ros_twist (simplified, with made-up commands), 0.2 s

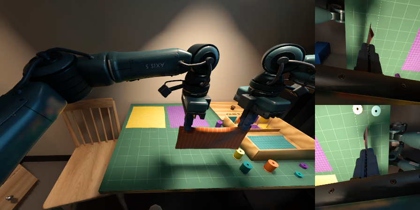R 383 -296 1016, 0 -1 -100, -99 -12 0, 2. L 383 -105 1016, -1 0 -100, 99 -10 -1, 2. Base. Head -1 31. Camera 119 -1 1259, 86 -1 -52, -2 -100 0

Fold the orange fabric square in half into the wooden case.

right_twist: {linear: {x: 0.000, y: 0.000, z: 0.000}, angular: {x: 0.00, y: 0.00, z: 0.00}}
right_gripper: {position: 0.000}
left_twist: {linear: {x: 0.000, y: 0.000, z: 0.000}, angular: {x: 0.00, y: 0.00, z: 0.00}}
left_gripper: {position: 0.000}
cmd_vel: {linear: {x: 0.002, y: -0.033}, angular: {z: 0.00}}
head: {pan: 0.00, tilt: 0.00}
